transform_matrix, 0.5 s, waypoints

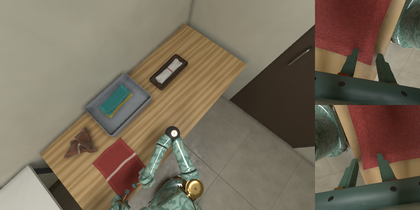R 388 -84 24, 6 3 -100, 100 -2 6, 39. L 392 128 24, 7 -1 -100, -100 -4 -7, 37. Base. Camera 388 -218 1180, 25 -22 -94, -71 -70 -2
right matrix: 0.018 0.998 0.064 0.388 0.999 -0.020 0.031 -0.084 0.032 0.063 -0.997 0.024; gripper: 0.039
left matrix: 0.043 -0.997 0.069 0.392 -0.999 -0.044 -0.010 0.128 0.013 -0.069 -0.998 0.024; gripper: 0.037
base: 0.000 0.000 0.000

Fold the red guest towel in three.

right matrix: 0.018 0.998 0.064 0.388 0.999 -0.020 0.032 -0.084 0.033 0.064 -0.997 0.013
left matrix: 0.043 -0.997 0.070 0.392 -0.999 -0.044 -0.010 0.129 0.013 -0.070 -0.997 0.012
